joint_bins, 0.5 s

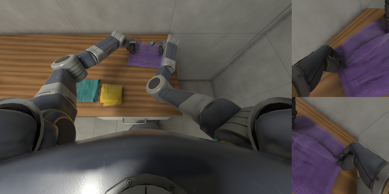R joints -34 56 68 51 -35 -47 -17, 686 -110 830, 3 8 -100, 100 -2 3, 1, tips 16 35 125, 22 51 126, 4 52 125, -12 47 121, -28 49 109. L joints 15 65 -84 41 56 -38 27, 704 96 831, 1 -9 -100, -99 16 -3, 0, tips 16 -38 125, 22 -52 126, 4 -54 126, -13 -47 122, -28 -49 109. Torso joints 610. Base. Head 0 69. Camera 92 1 1444, 36 0 -93, 0 -100 0

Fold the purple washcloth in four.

114 136 123 167 136 103 115 0 128 129 128 128 128 128 128 128 128 128 128 128 128 128 128 149 145 123 176 107 108 165 0 128 128 128 128 128 128 128 128 128 128 128 128 128 128 128 128 128 128 128 128 128
